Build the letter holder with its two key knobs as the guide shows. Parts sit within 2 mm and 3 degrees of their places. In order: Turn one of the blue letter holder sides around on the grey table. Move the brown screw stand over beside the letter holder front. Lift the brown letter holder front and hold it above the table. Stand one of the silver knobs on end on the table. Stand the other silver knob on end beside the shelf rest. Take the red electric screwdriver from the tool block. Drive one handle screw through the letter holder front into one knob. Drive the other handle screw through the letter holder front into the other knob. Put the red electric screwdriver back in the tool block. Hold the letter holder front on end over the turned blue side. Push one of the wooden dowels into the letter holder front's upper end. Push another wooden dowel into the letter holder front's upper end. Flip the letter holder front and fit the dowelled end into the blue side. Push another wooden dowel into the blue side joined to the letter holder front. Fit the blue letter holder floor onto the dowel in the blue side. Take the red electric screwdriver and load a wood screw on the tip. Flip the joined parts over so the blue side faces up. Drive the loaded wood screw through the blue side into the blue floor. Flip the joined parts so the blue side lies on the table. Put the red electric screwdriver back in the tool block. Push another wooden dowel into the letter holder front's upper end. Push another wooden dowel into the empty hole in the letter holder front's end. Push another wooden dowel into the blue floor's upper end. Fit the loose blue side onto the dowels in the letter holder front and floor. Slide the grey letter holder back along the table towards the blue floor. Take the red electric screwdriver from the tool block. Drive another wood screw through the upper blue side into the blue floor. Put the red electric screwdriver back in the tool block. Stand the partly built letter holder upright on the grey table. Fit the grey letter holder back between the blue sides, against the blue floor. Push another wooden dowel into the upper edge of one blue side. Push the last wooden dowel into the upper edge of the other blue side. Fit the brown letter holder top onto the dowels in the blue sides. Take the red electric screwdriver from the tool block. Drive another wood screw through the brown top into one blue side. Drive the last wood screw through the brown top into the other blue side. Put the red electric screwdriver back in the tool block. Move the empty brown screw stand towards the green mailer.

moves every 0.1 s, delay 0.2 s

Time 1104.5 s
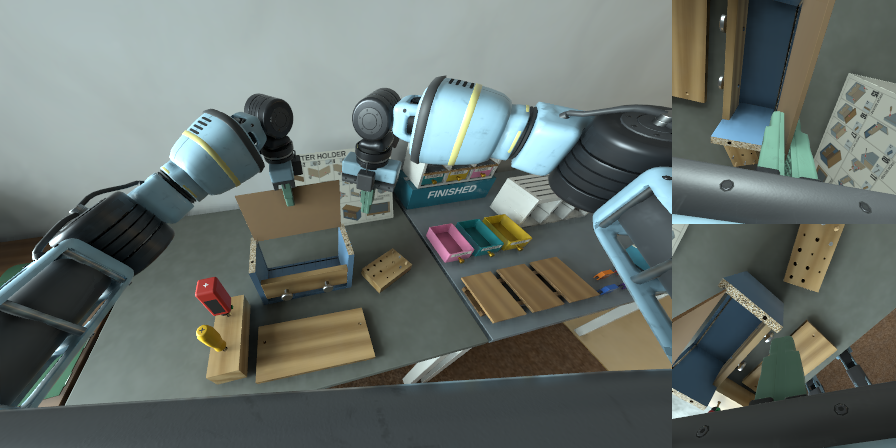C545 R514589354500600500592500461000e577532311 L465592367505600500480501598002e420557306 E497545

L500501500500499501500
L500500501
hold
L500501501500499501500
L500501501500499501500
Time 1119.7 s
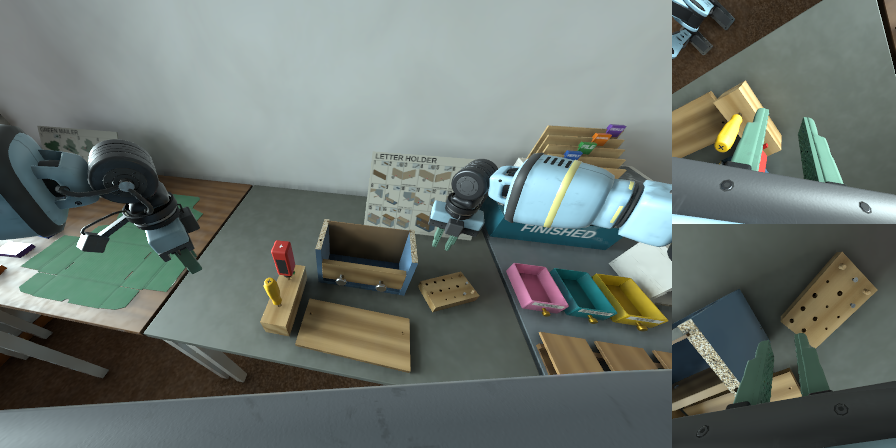C545 R574623352500600500592500461022e615547291 L421595322500600500438500579030e365527271 E497545

R538536499e508514491
R530542500e502516496
R525547499
R517539501
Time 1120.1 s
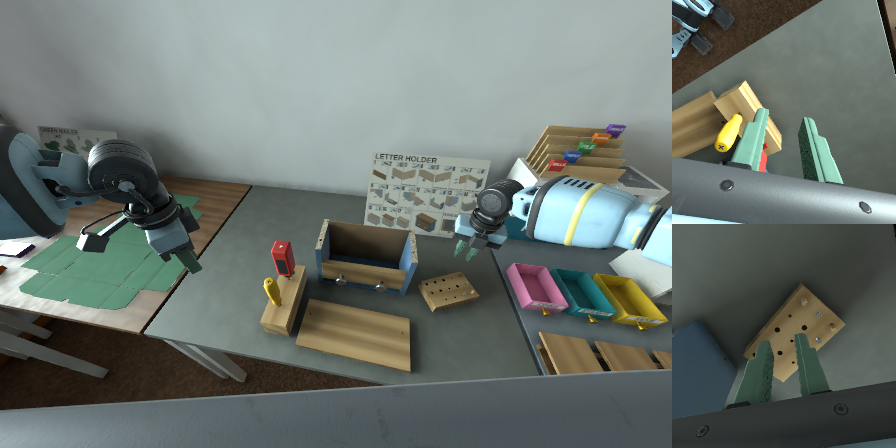C545 R590635352500600500592500461022e619551287 L421595322500600500438500579030e365527270 E497545

R511530500
R505516500
R501505500
hold
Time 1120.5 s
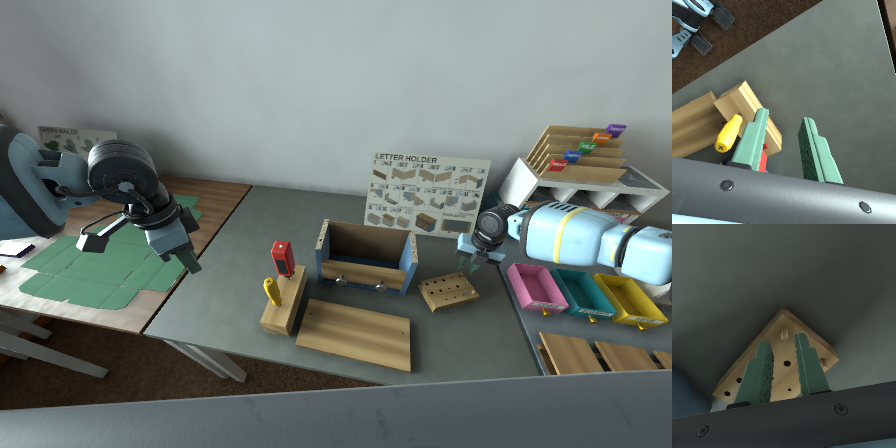C545 R597650351500600499592500461022e617559287 L421595322500600500438500579030e365527270 E497545

hold
R500507500
R499514500
R499515500
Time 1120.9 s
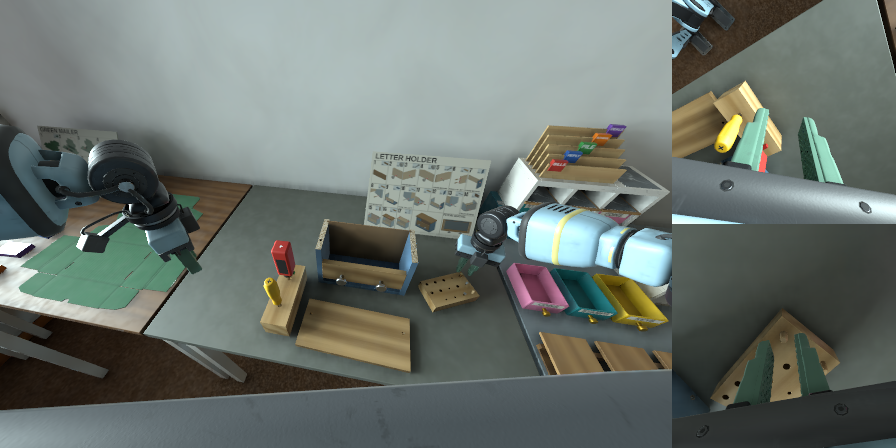C545 R597652352500600500592500461022e617560288 L421595322500600500438500579030e365527271 E497545

R499511500
R500506500
hold
hold
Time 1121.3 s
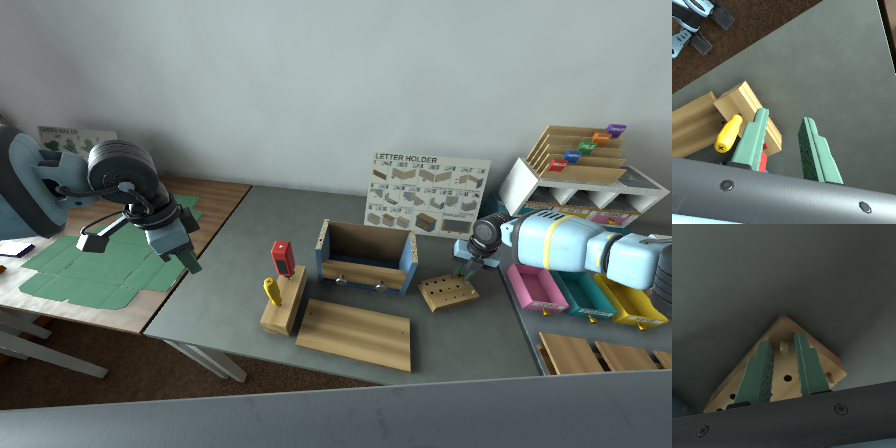C545 R597657351500600500592500461022e615563288 L421595322500600500438500579030e365527270 E497545

hold
R500500500501500500478
hold
hold
hold
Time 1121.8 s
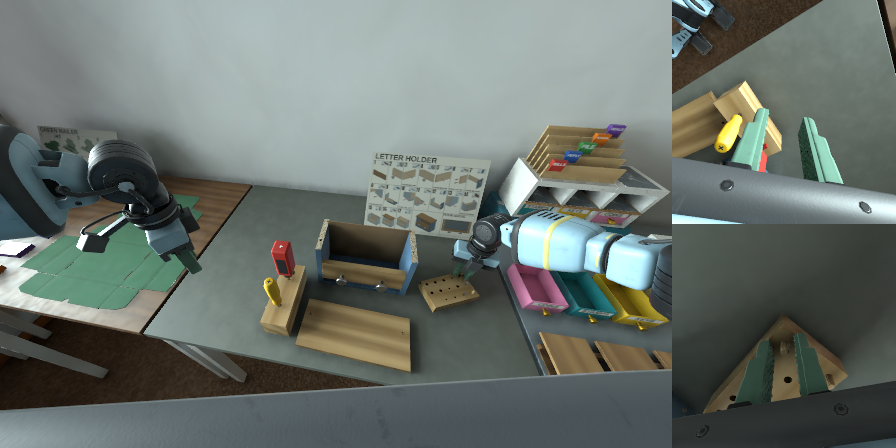C545 R596657352500600501592500461008e616563288 L421595322500600500438500579030e365527270 E497545

hold
hold
R500487500
R499473500e508484497
R494462501e508479496
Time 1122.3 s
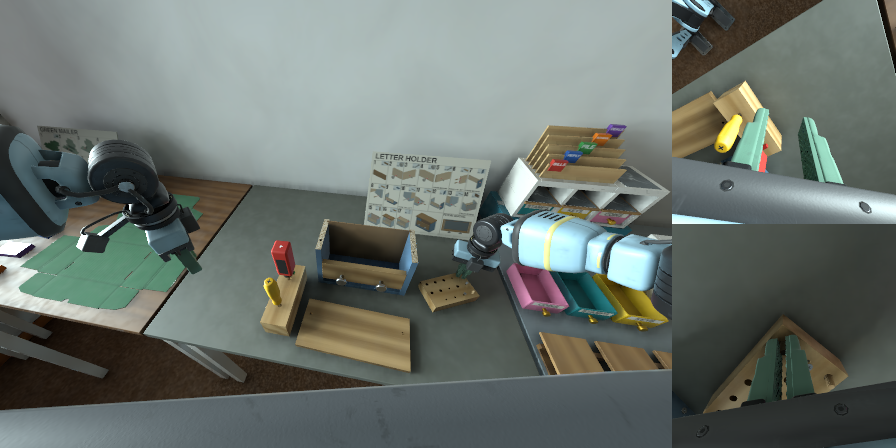C545 R597657351500600500592500461006e616562288 L421595322500600500438500579030e365527270 E497545

R489458500e507480496
R483453501e505479498
R478453501
R473452502
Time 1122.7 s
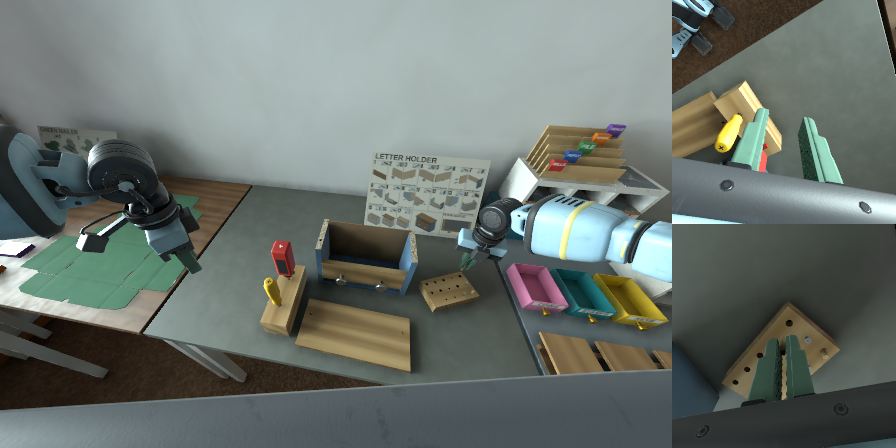C545 R593640352500600501592500461006e620553286 L421595322500600500438500579030e365527271 E497545

R470455502
R463462503
R457469503e483486517
R451479504e478489520
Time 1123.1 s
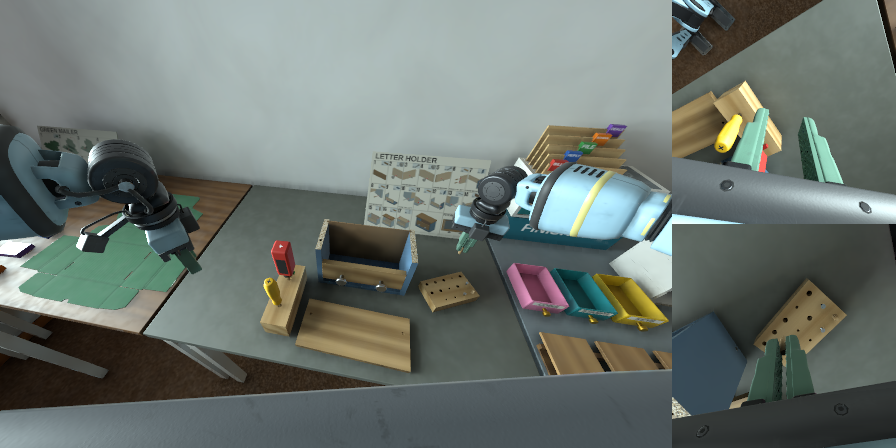C545 R581619353500600501592500461006e618546289 L421595322500600500438500579030e365527270 E497545

R448488504e474494523
R446496503e470498524
R446499504e467500523
R445499505e464500522
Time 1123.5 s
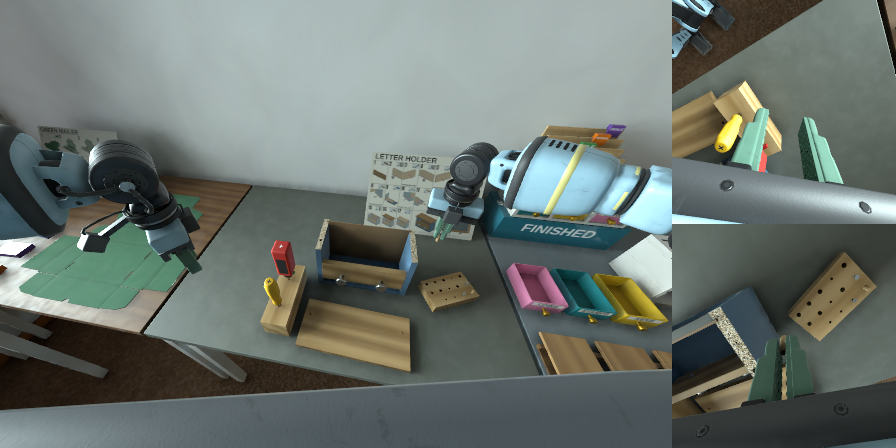C545 R560612354501600500592500461006e607543298 L421596321500600500438500579030e365527270 E497545

R445502503e462501521
R445501504e460502519
R446499505e458502517
R446500504e456502515
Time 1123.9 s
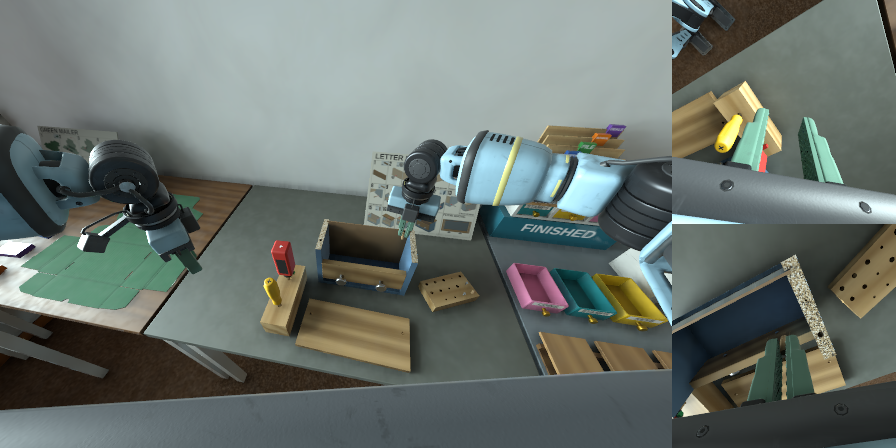C545 R536612356501600500592500461006e590543308 L421596322500600500438500579030e365527271 E497545

R446501503e454503513
R445500504e452503510
R445499504e449503507
R446499504500500500500e447504503
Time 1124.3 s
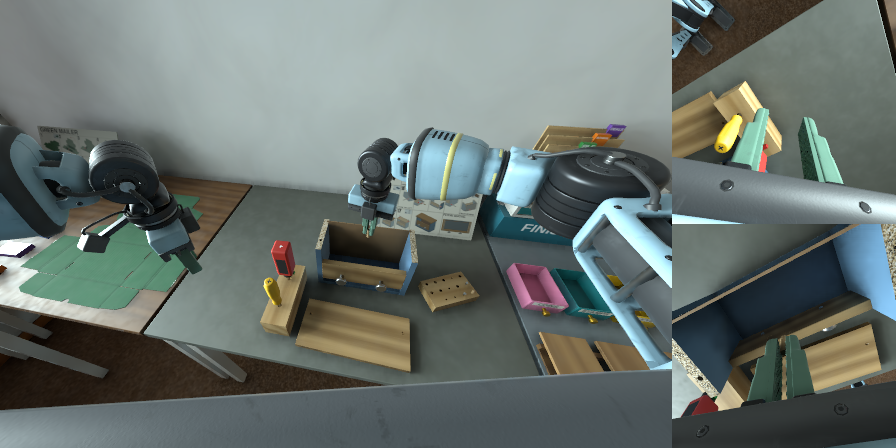C545 R515612358501600500592500461006e575544312 L421595322500600500438500579030e365527271 E497545

R449499503e447504499
R460505502500500501500e457507497
R474509502e471508497
R488508501
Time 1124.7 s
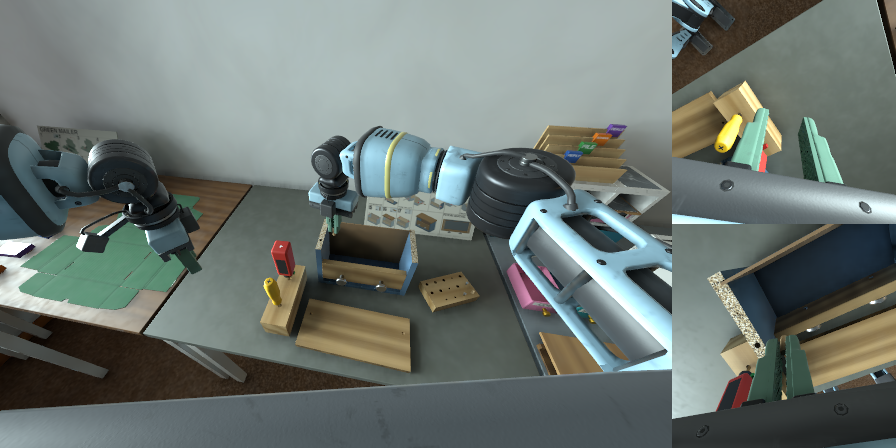C545 R492612360501600500592499461006e552546314 L421595322500600500438500579030e365527270 E497545

R497502501
hold
hold
hold
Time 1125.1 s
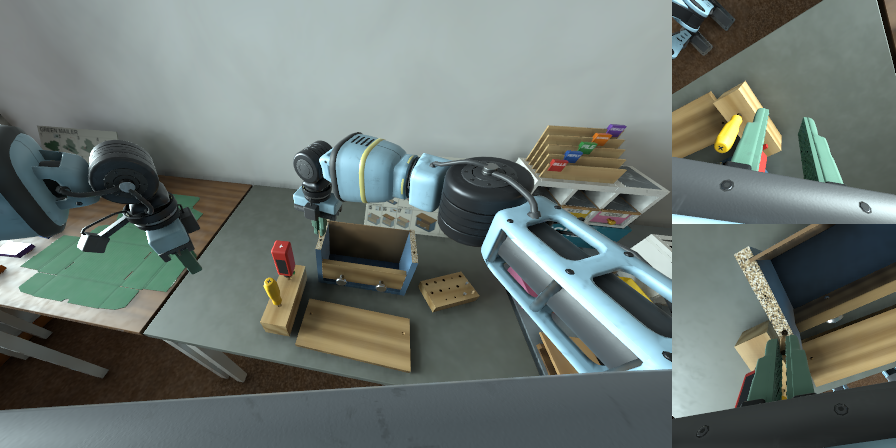C545 R485614361500600500592500461006e544548313 L421595322500600500438500579030e365527270 E497545

R500503500
R500505500
R500506499
R501505499
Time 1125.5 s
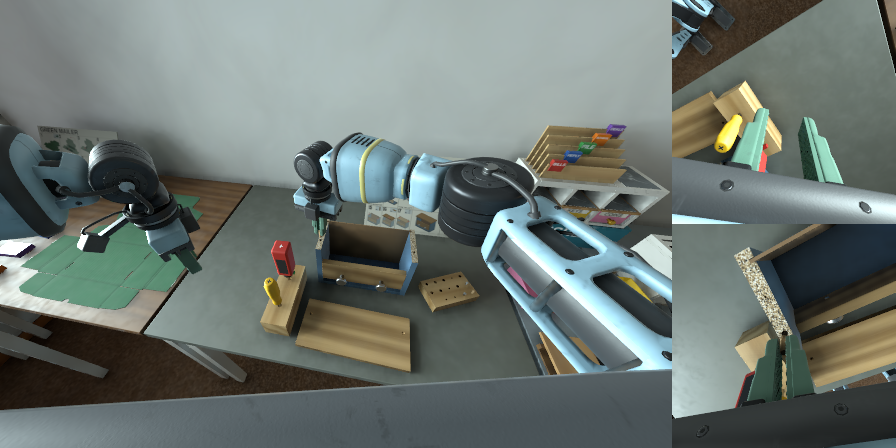C545 R485615361500600500592500461006e544548313 L421595322500600500438500579030e365527271 E497545

R501506500
R500506500
R500506500
hold
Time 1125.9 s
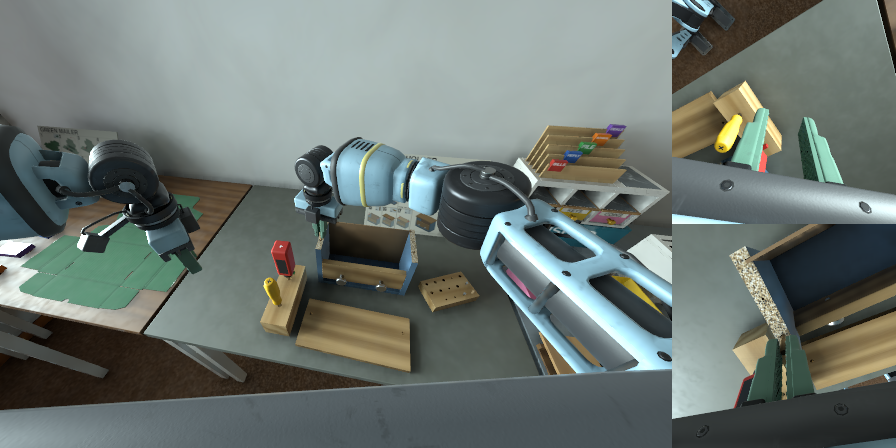C545 R485618360500600500592500461006e544550313 L421595322500600500438500579030e365527271 E497545

hold
hold
R500503500
R500504500
R500505500
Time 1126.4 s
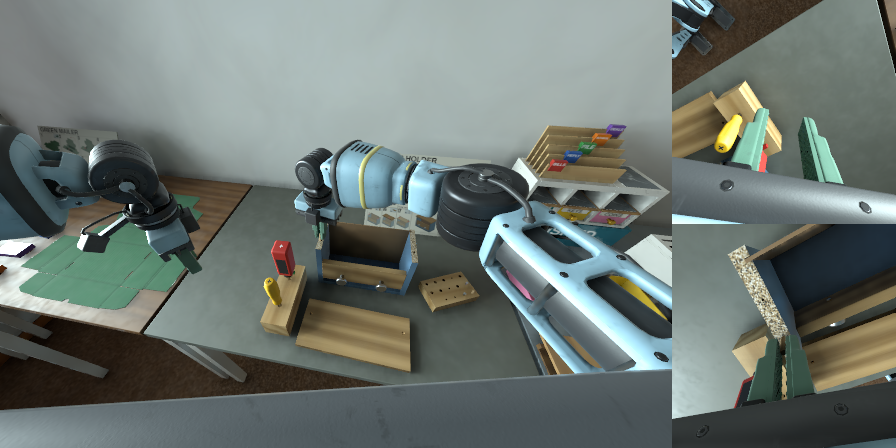C545 R485618360500600500592500461006e544550313 L421595322500600500438500579030e365527271 E497545

R499506500
hold
hold
hold
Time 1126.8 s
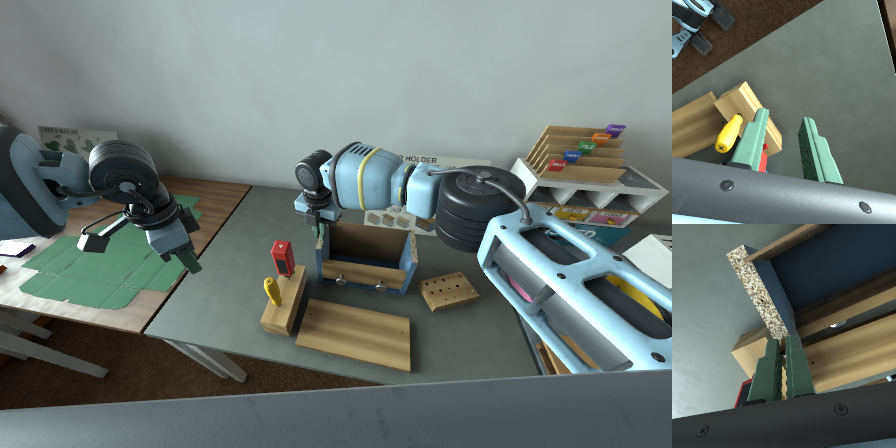C545 R485619361500600500592500461006e543551313 L421596322500600500438500579030e365527271 E497545

hold
R500504500
R499506500
R499509500
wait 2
R499504500
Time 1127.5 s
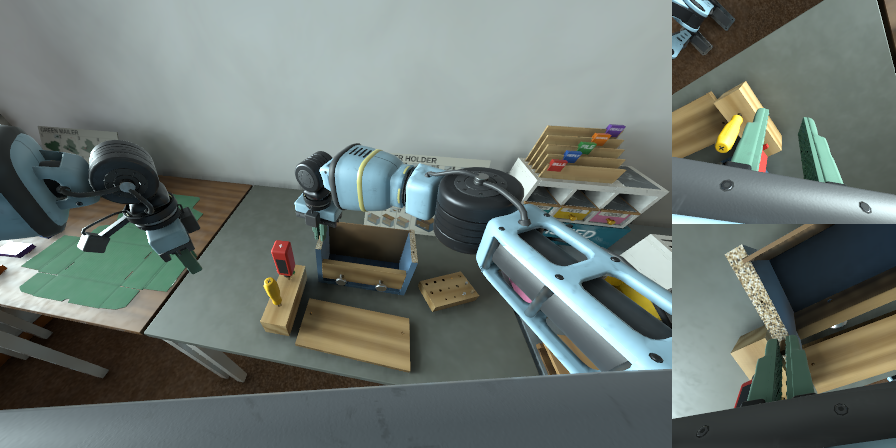C545 R485620361500600500592500461006e543552313 L421595322500600500438500579030e365527271 E497545

R499502500500500500510
R499501500500500500509
hold
hold
R500498500
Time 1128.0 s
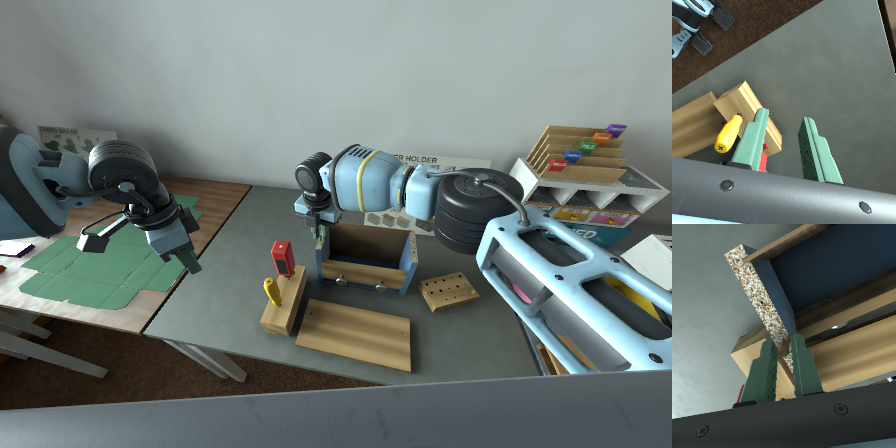C545 R485621360500600500592500460015e543552312 L421595322500600500438500579030e365527270 E497545

R500493500
R500488500
R501489500
R502493499
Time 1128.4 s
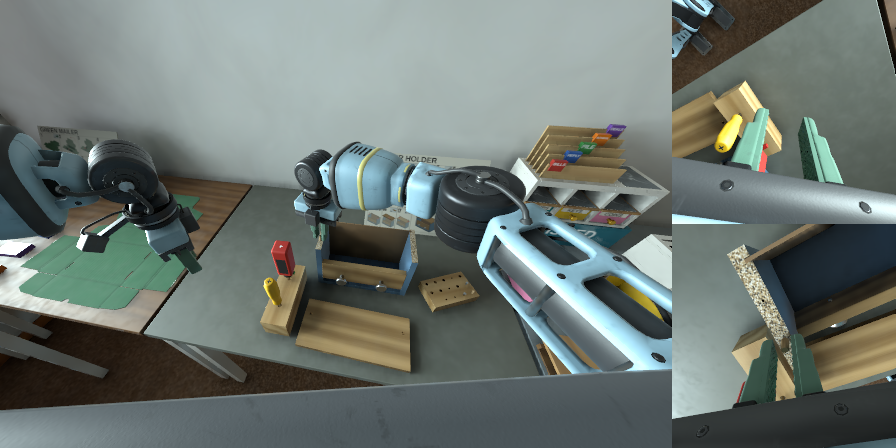C545 R485618360500600500592500461015e544550313 L421595322500600500438500579030e365527270 E497545

R501497500
R500499500
hold
R500500500500500500485
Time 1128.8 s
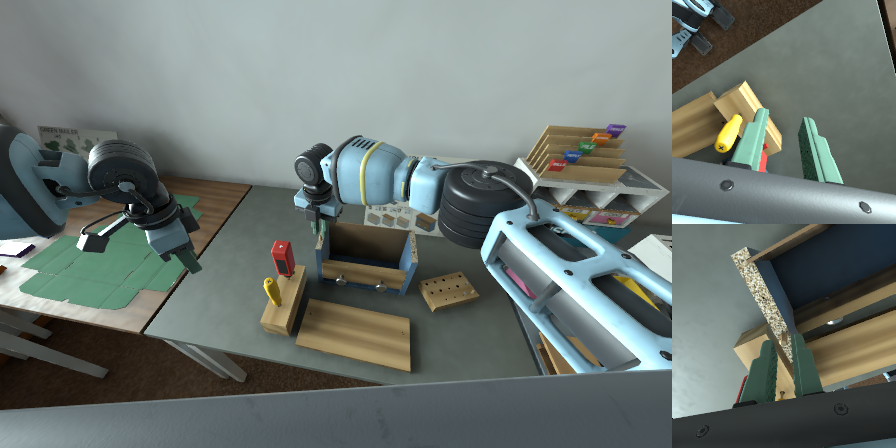C545 R485616360500600500592500461015e544549313 L421595322500600500438500579030e365527271 E497545

hold
hold
hold
R500502500
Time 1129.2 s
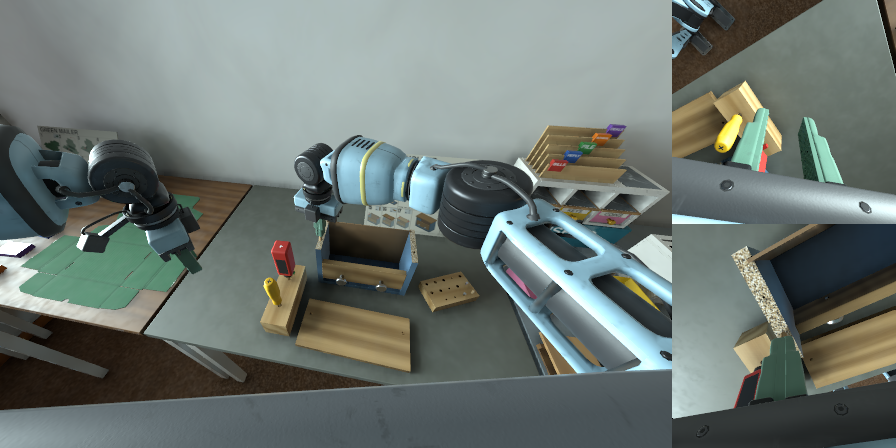C545 R485616360500600500592500461000e544549313 L421595322500600500438500579030e365527271 E497545

R500505500
R500508500
R500509500
R500510500
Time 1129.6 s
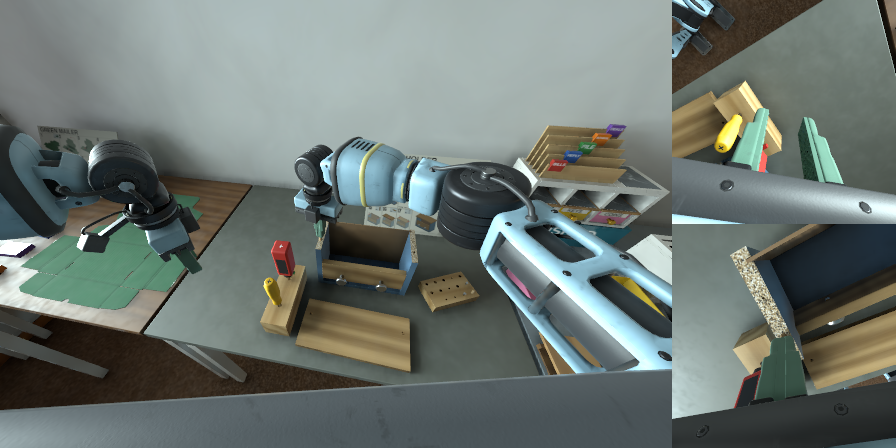C545 R485617360500600500592500461000e544550313 L421595322500600500438500579030e365527271 E497545

R500513500
R501517500
R501518500
R501518500
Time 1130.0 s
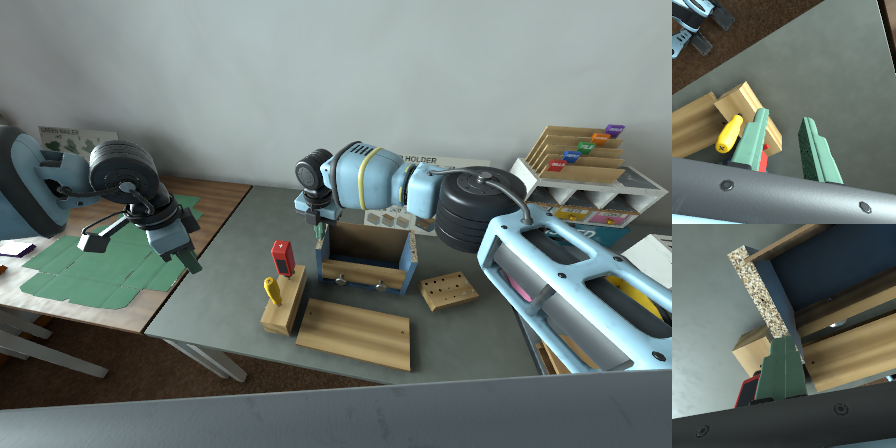C545 R485619361500600500592501461000e544551313 L421596322500600500438500579030e365527271 E497545

R501517500
hold
hold
hold
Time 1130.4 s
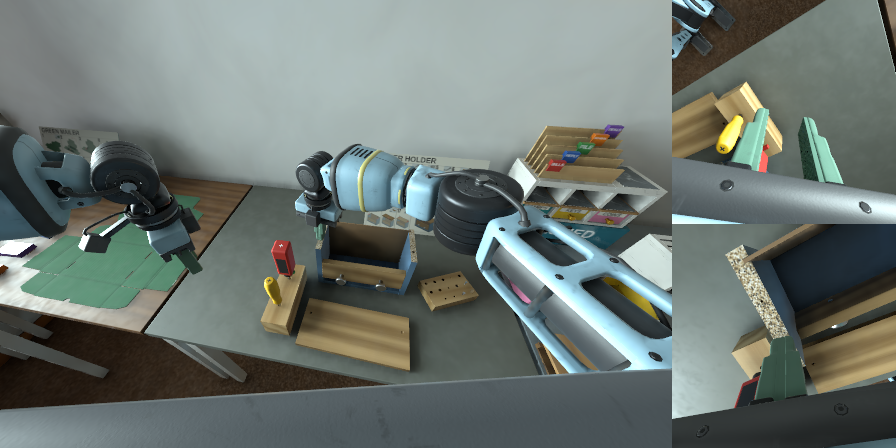C544 R485620361499600501592501461000e543552314 L421596322500600500438500579030e365527272 E497545

R500505500e501498501
R502493500e505491502
R511482498500500500500e518486503
R524475496e532482503
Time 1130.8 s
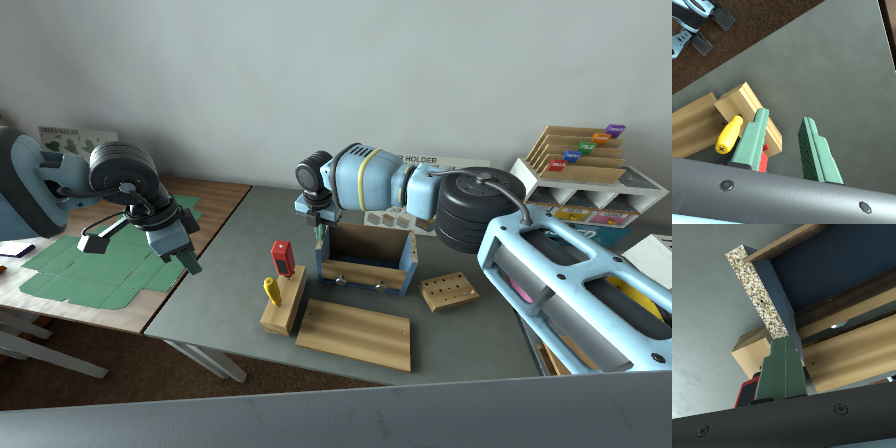C545 R485619360500600500592500461000e544551313 L421596321500600500438500579030e365527270 E497545

R538484492e545486502
R547497490499500500510e552493499
R551502490499500500507e554496496
R552501491500500500517e552496492
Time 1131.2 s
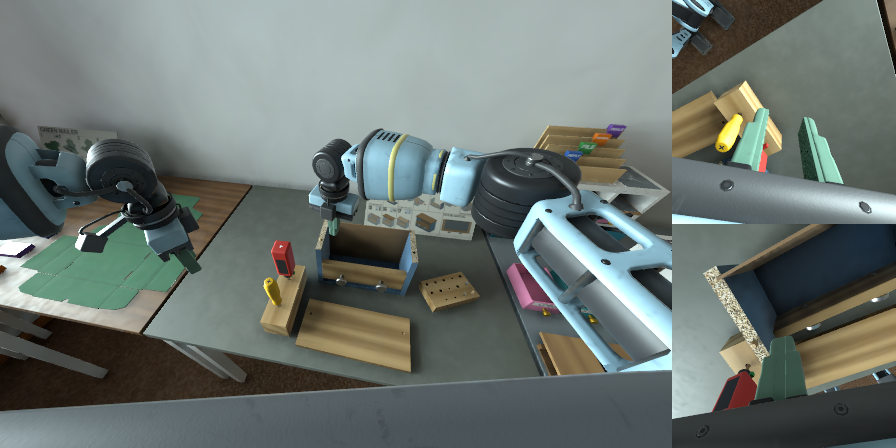C545 R497612358499600501592501461000e556545314 L421595321500600500438500579030e364527270 E497545

R552502489e549497490
R551500489e547497487
R551502490e544498485
R551501491
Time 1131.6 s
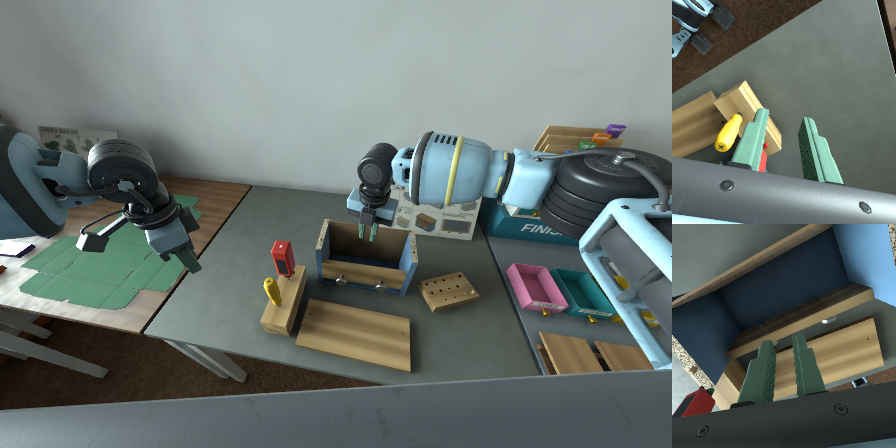C545 R522613353499600501592501461022e585543310 L421595322500600500438500579030e365527271 E497545

R551501490
R551501490499500499500
R551500490
R551500490e535498474
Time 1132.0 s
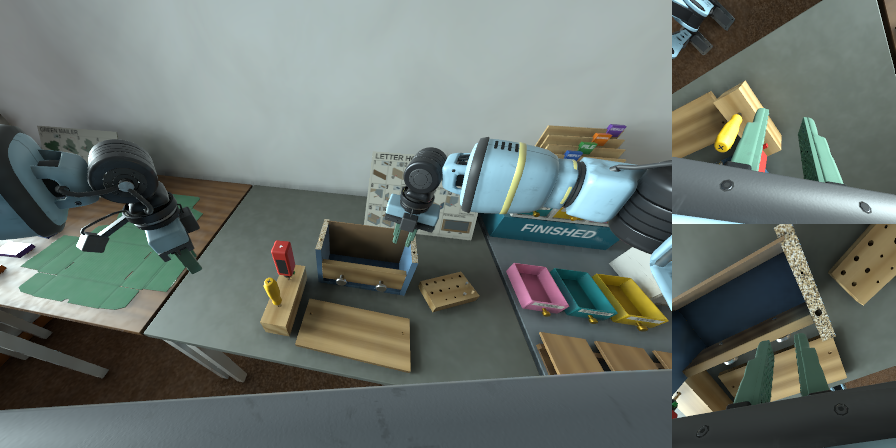C545 R544613348499600501592501461022e603543301 L421595322500600500438500579030e365527270 E497545

R551501490e533497472
R551503490e530500472
R550507490e527503472
R549515490
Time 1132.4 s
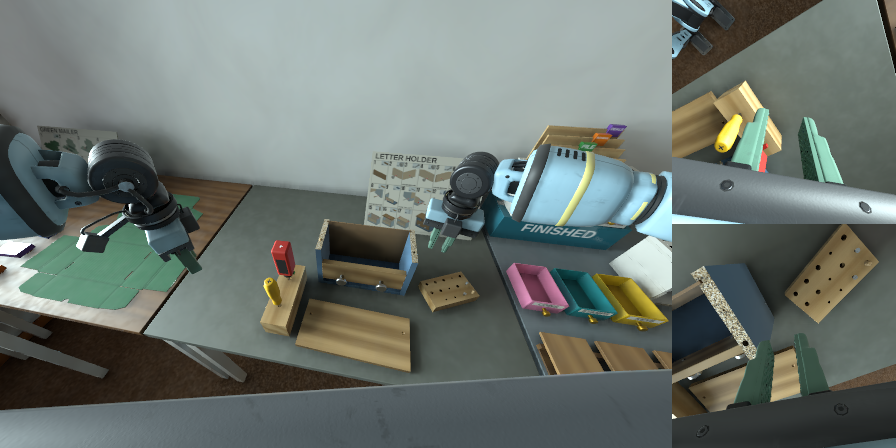C545 R567613344500600501592501461022e618542288 L421595322500600500438500579030e365527270 E497545

R544523492
R540531492
R534538493
R528543495
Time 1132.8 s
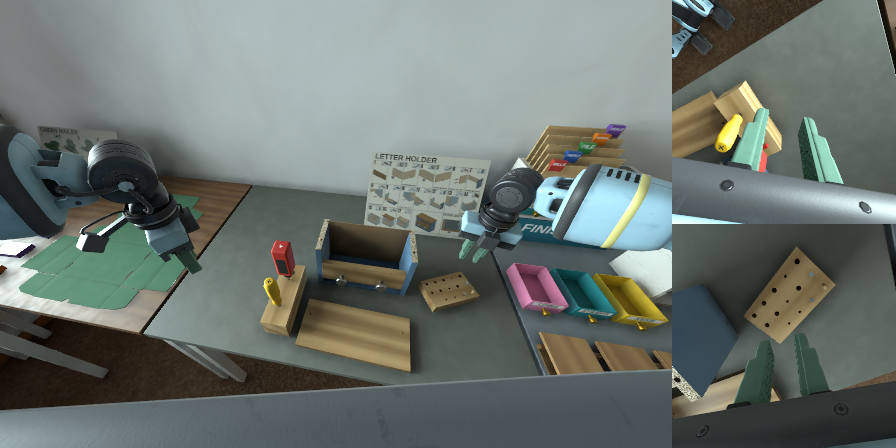C545 R586622340500600500592500461022e627547278 L421595322500600500438500579030e365527270 E497545

R525546496e501512497
R522545496
R517538496
R510530497
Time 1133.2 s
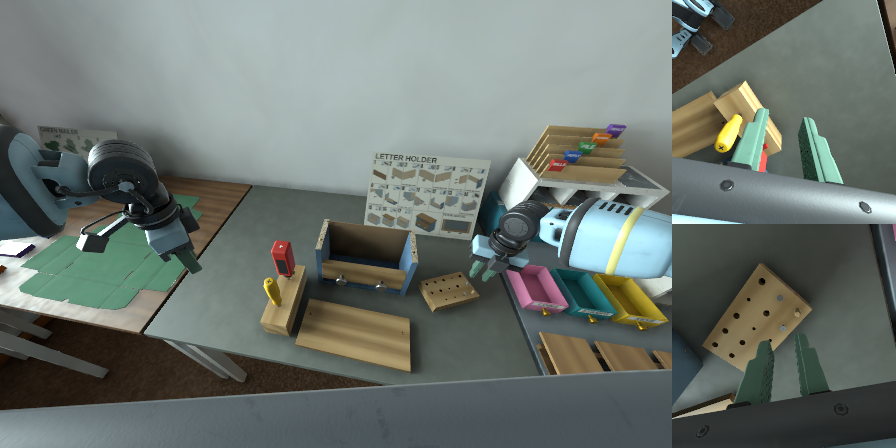C545 R598641338500600500592500461022e628552276 L421595322500600500438500579030e365527270 E497545

R505515499
R501505500
hold
hold
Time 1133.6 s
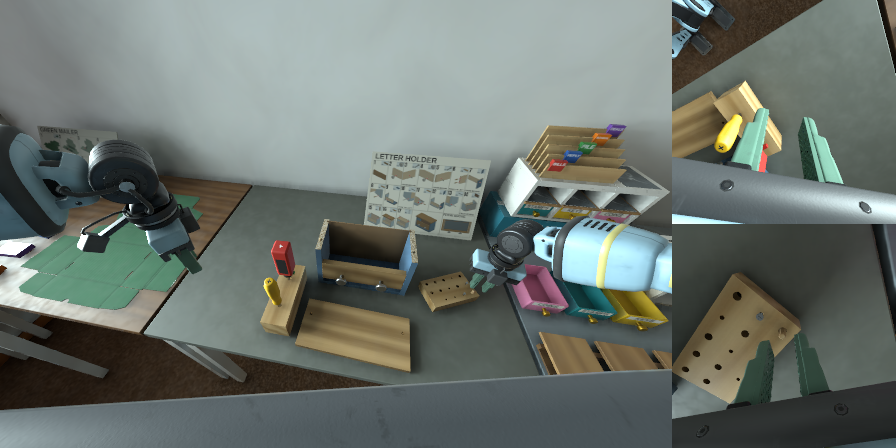C545 R600649337500600500592500461022e627556276 L421595322500600500438500579030e365527270 E497545

R499509500
R499518501
R499519501
R499514501
R500508500
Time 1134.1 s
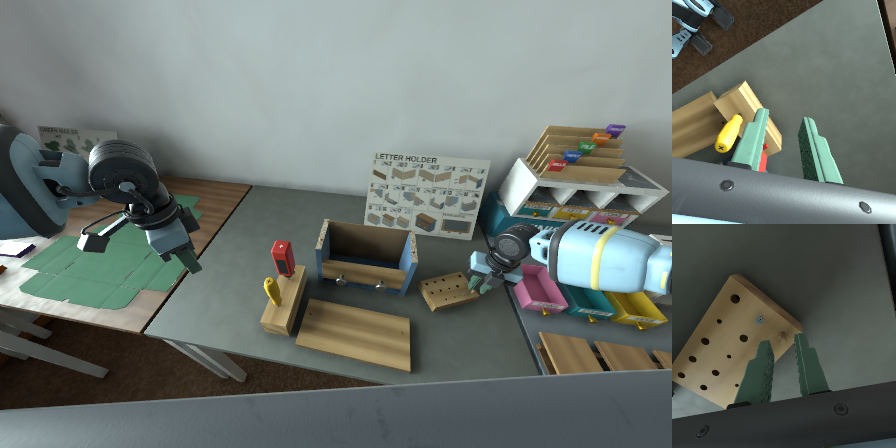C545 R600654337500600500592500461022e625558278 L421596322500600500438500579030e365527271 E497545

hold
hold
hold
R500500500499500500478
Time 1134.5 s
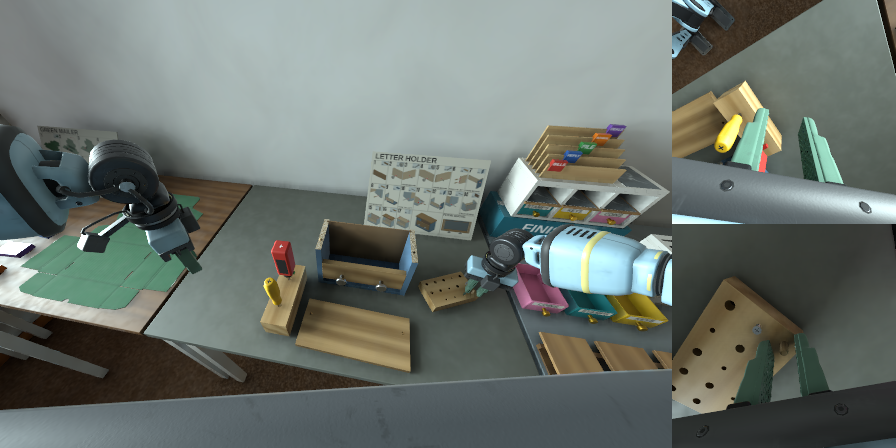C545 R600657337500600500592500460022e625559278 L421595322500600500438500579030e365527271 E497545

hold
R499500500500500500500
hold
hold
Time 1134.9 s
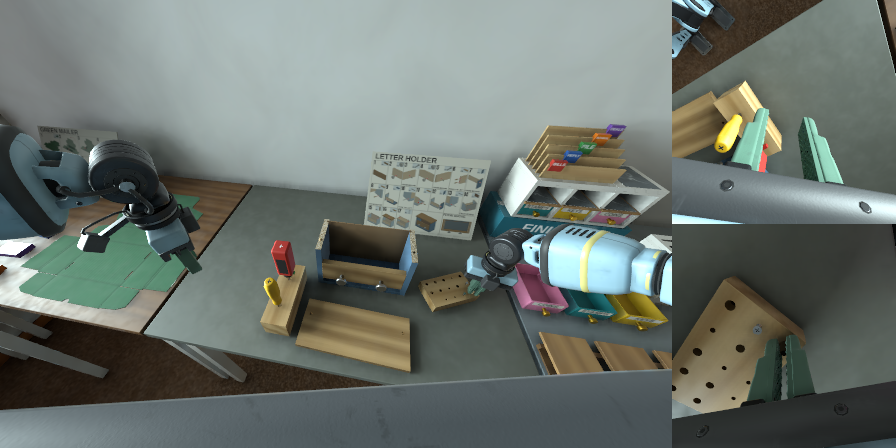C545 R600657337500600500592500460007e625559279 L421595322500600500438500579030e365527271 E497545

hold
R500488500
R500475500e506486495
R498464501
R496460500
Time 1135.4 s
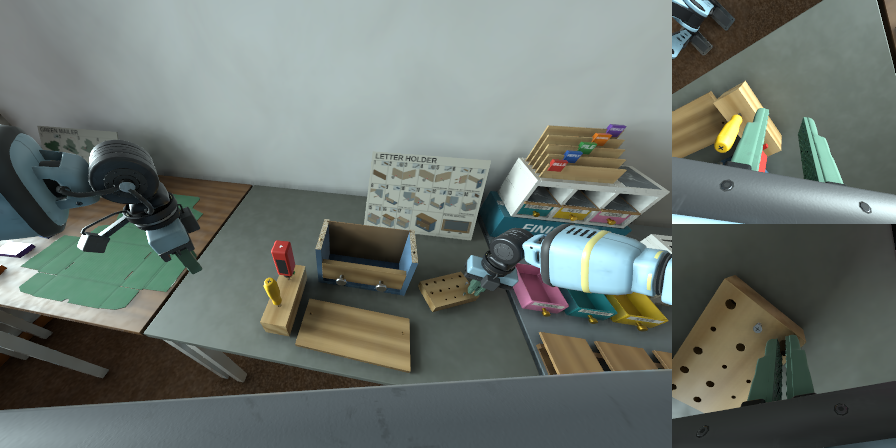C545 R600655337500600500592500461006e625559278 L421596322500600500438500579030e365527270 E497545

R493455502
R491451503
R489450503
R487451502e501483500
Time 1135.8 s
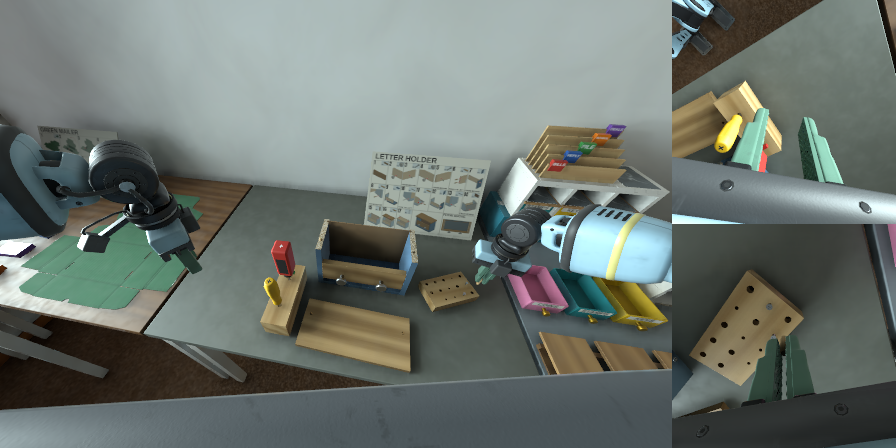C545 R598638338500600500592500460006e628551275 L421596322500600500438500579030e365527271 E497545

R478457504
R468466507
R458480510
R453493511
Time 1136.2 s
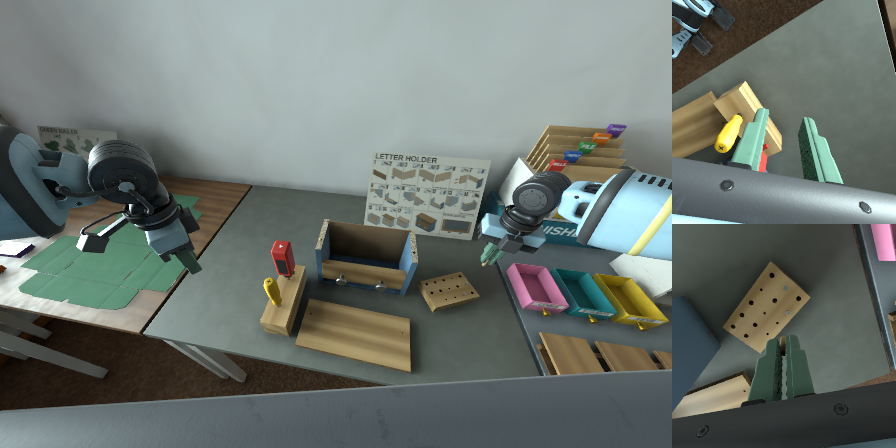C545 R592617339500600500592500460006e629545274 L421595321500600500438500579030e365527271 E497545

R450500511e474497531
R449501511e472496531
R449500511
R452502510
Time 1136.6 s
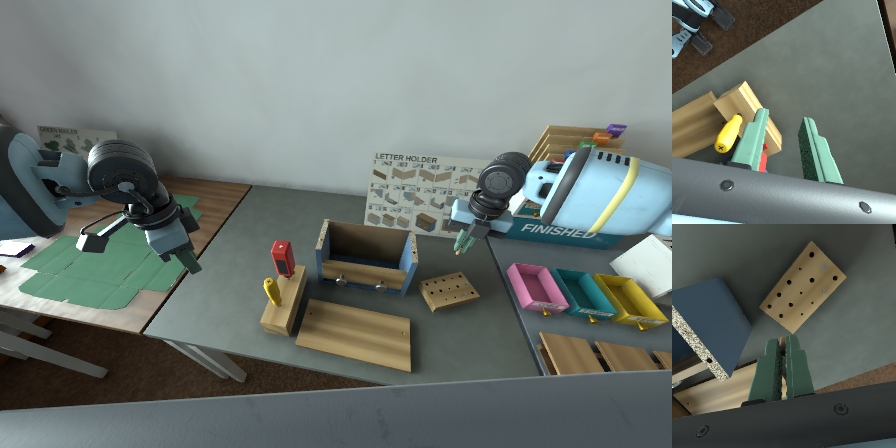C545 R569612344500600500592500460006e617542289 L421595322500600500438500579030e365527270 E497545

R464504509
R477509505
R490507502
hold
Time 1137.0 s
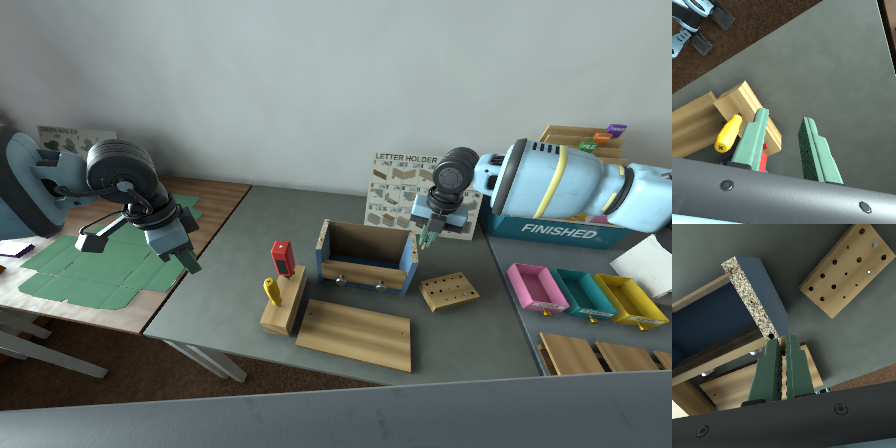C545 R553613348500600499592499460006e608543297 L421595321500600500438500579030e365527270 E497545

R500500500
hold
R500501500
R500503500
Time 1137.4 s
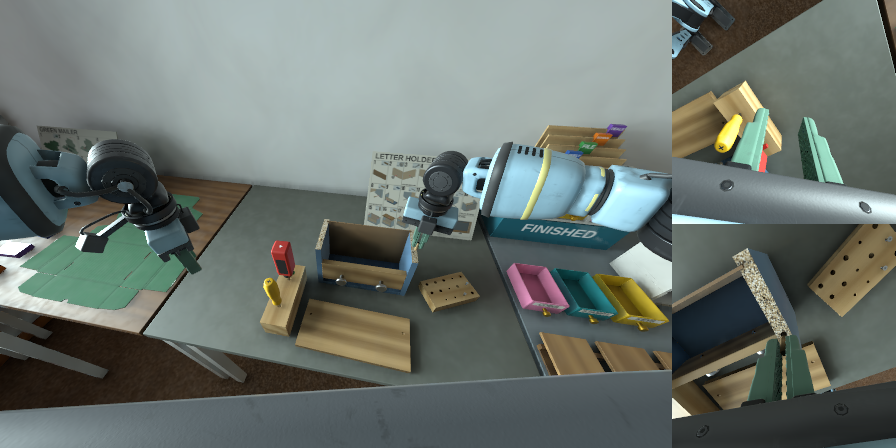C545 R550614348500600500592500460006e606544299 L421595321500600500438500579030e365527270 E497545

R501505500
R501505500
R500505499
R500506499
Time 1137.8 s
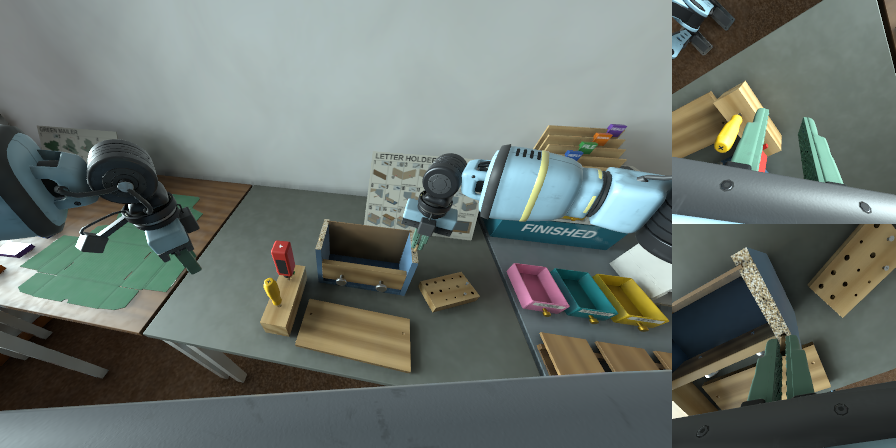C545 R550616348500600500592500460006e606544299 L421595321500600500438500579030e365527270 E497545

R500506500
R500505500
R501504500
hold
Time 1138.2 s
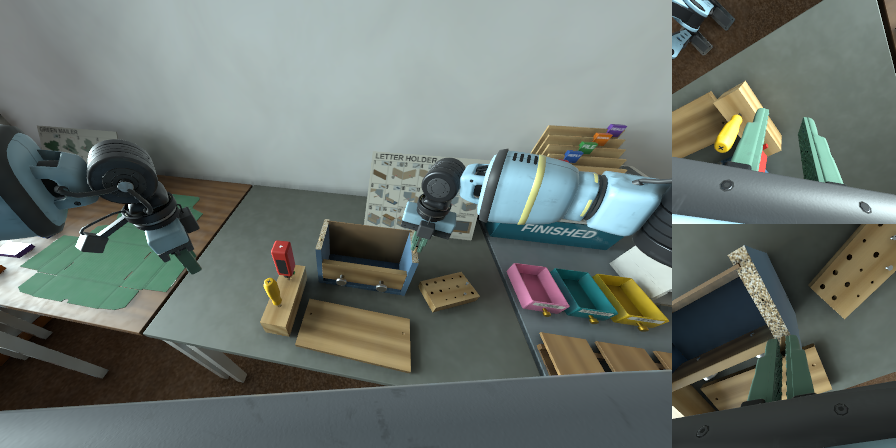C545 R550618348500600500592500460006e606545299 L421595321500600500438500579030e365527270 E497545

hold
hold
R500504500
R500507500
hold
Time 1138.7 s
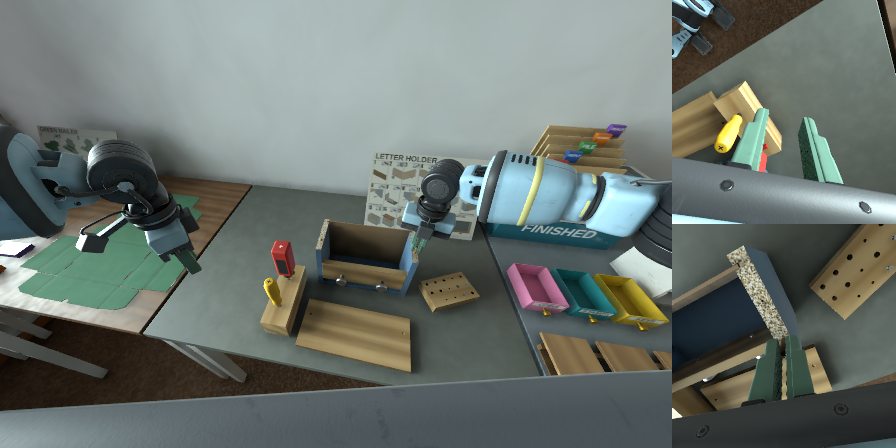C545 R550618348500600500592500461006e606546299 L421595321500600500438500579030e365527270 E497545

hold
hold
R500503501
hold
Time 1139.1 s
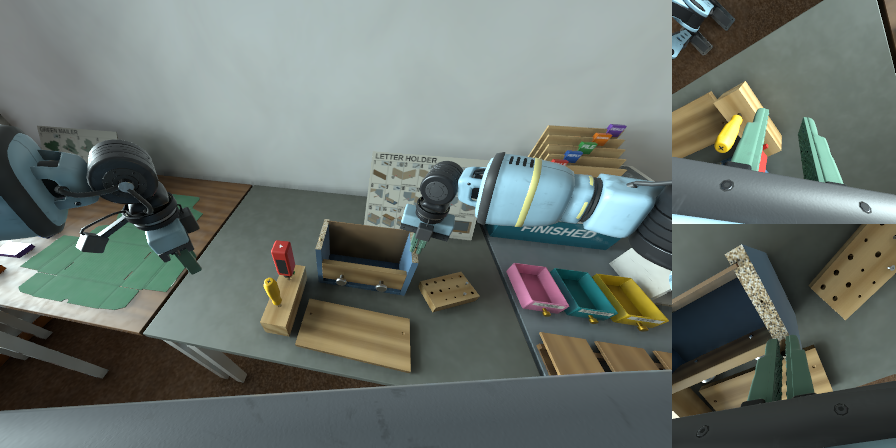C545 R550620348500600500592500460006e605546299 L421595321500600500438500579030e365527271 E497545

R500506501
R500508501e498500501
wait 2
R500503500
R500501500500500500510
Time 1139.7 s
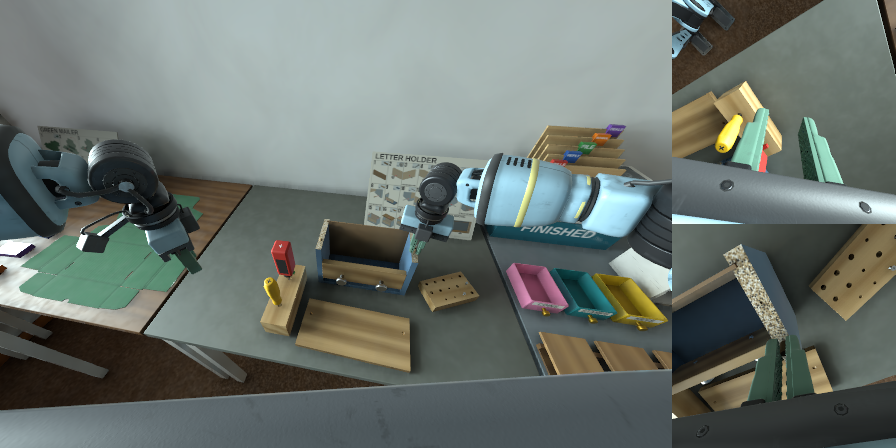C545 R550621349500600500592500460006e605546300 L421595322500600500438500579030e365527271 E497545

R500501500500500500509
hold
R500499500
R500498500
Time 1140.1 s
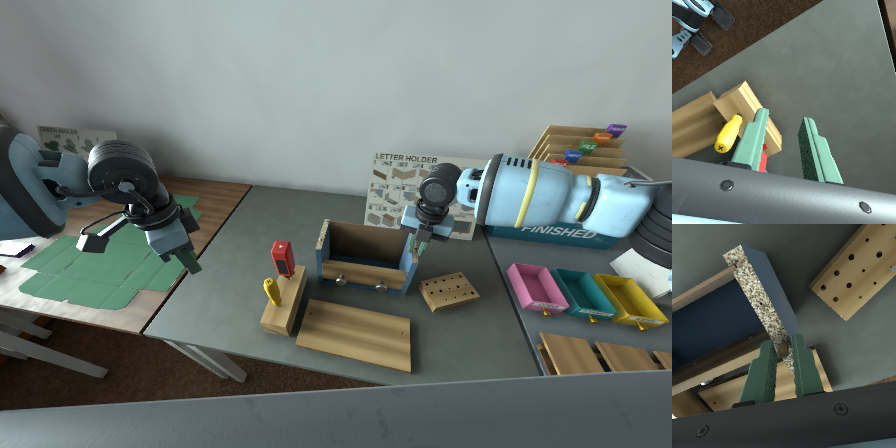C545 R550621348500600500592500460015e605546299 L421595321500600500438500579030e365527270 E497545

R500493500
R500488500
R501488500
R501493499
